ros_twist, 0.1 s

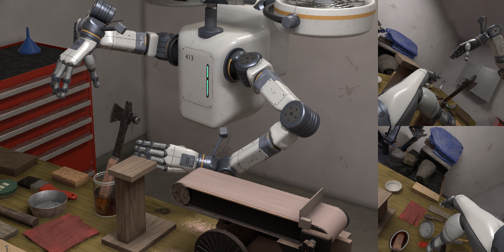R 498 -62 395, 0 0 -100, 100 0 0, 96, tips 15 -12 123, 21 106 124, 4 106 125, -13 107 122, -28 104 102. L 351 72 214, 10 -99 -8, -90 -6 -43, 96, tips 15 12 123, 21 -106 124, 4 -106 125, -12 -107 122, -28 -105 102. Camera 1444 1317 948, -65 -66 -37, -71 70 0

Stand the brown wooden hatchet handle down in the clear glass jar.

finished: true
